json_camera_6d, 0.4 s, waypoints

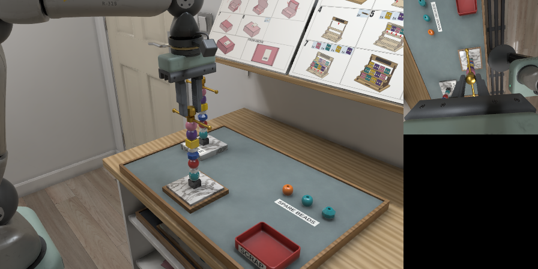R -25 -57 759, 4 90 44, -82 29 -50, 24. Camera 525, -4 -90 -44
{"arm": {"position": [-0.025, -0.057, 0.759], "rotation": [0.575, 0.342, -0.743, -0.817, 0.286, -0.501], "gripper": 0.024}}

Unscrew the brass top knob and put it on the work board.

{"arm": {"position": [-0.025, -0.057, 0.759], "rotation": [0.997, -0.009, -0.076, -0.065, 0.445, -0.893], "gripper": 0.000}}
